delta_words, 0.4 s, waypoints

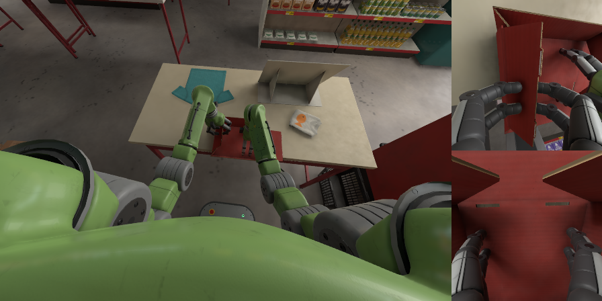R 122 759 407, 0 100 0, -11 0 -99, 126, tips 18 -74 147, 18 74 146, -18 74 146, -18 -74 147. L -22 679 427, 27 96 -3, 96 -27 -10, 15, tips 18 16 131, 18 -15 129, -18 -15 129, -18 17 130. Base. Camera 773, 0 91 42, 100 0 0

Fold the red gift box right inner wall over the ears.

R right 1 down 11 near 5 tipaway 0 close 9t500503501i500499501m500495503r500506503 L right 4 down 9 near 1 tipaway 1 tipleft 8 open 4t500501500i500497501m500497502r500501500 B500500500
